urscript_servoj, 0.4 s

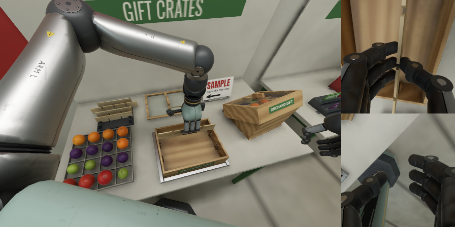R joints 152 66 -146 115 -84 21 -126, 426 -425 204, -1 0 -100, -26 -97 0, 30, tips 0 -24 144, 23 23 146, 0 23 146, -23 23 146. L joints 111 11 -110 101 -71 25 25, 451 3 130, -14 -1 -99, 90 42 -13, 0, tips 0 9 145, 23 -7 147, 0 -7 146, -23 -7 146. Torso joints 736. Base. Camera 130 13 608, 63 13 -77, 20 -98 0
servoj([2.6603, 1.1503, -2.5561, 2.0138, -1.4714, 0.3669, -2.2030]) # right
rq_move(195) # right
set_thumb([0.000, -0.024, 0.144]) # right
set_index([0.023, 0.023, 0.146]) # right
set_middle([0.000, 0.023, 0.146]) # right
set_ring([-0.023, 0.023, 0.146]) # right
servoj([1.9362, 0.1878, -1.9135, 1.7613, -1.2305, 0.4431, 0.4305]) # left
rq_move(255) # left
set_thumb([0.000, 0.009, 0.145]) # left
set_index([0.023, -0.007, 0.147]) # left
set_middle([0.000, -0.007, 0.146]) # left
set_ring([-0.023, -0.007, 0.146]) # left
set_torso([0.736])
set_base([0.000, 0.000, 0.0000])

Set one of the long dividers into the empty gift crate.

servoj([2.6611, 1.1513, -2.5563, 2.0142, -1.4720, 0.3667, -2.2033]) # right
set_thumb([0.000, -0.025, 0.144]) # right
servoj([1.9059, 0.1767, -1.9284, 1.7330, -1.2185, 0.4334, 0.4209]) # left
set_thumb([0.000, -0.005, 0.138]) # left
set_index([0.023, 0.002, 0.143]) # left
set_middle([0.000, 0.001, 0.143]) # left
set_ring([-0.023, 0.001, 0.143]) # left
set_base([0.000, 0.000, -0.0005])
